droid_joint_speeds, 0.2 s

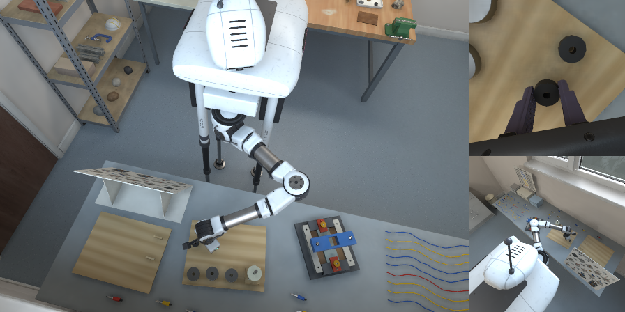R joints -60 95 104 121 92 75 -23, 651 10 43, 0 -1 -100, -61 -79 1, 30. Torso joints 674. Base. Camera 888 141 1284, -48 -8 -87, -22 98 3

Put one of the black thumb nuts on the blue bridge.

[-0.01, 0.02, -0.03, 0.01, -0.03, 0.01, 0.00, 1.00, 0.000, 0.000, 0.000, 0.00]
